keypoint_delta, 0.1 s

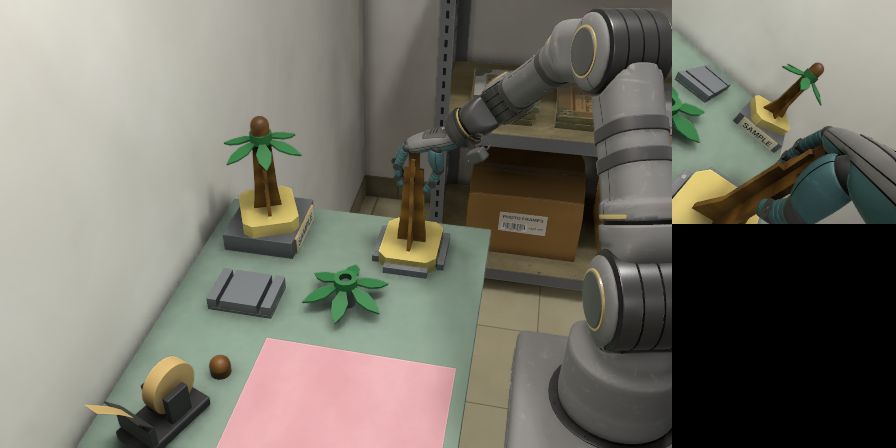R 108 690 1046, -16 99 2, -90 -15 41, 29, tips 13 18 105, 18 61 106, 4 59 105. Base. Camera 1586, -2 59 81, 100 3 0

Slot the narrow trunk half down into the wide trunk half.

R499505495488498511515503499t502505499i500495499m500500500 B500500500
